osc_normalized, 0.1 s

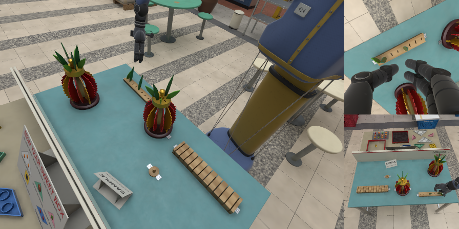R 784 -469 225, 16 20 -97, 20 95 23, 12, tips 0 -18 177, 15 17 178, -15 16 178. Base. Camera 1063 435 813, -37 -54 -76, -90 43 13

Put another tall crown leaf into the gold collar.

[0.018, -0.109, -0.089, 0.004, -0.018, -0.123, 0.85, 0.000, 0.000, 0.000, 0.000, 0.000, 0.000, 0.000, 0.000, 0.000, 0.000, 0.000, 0.000]
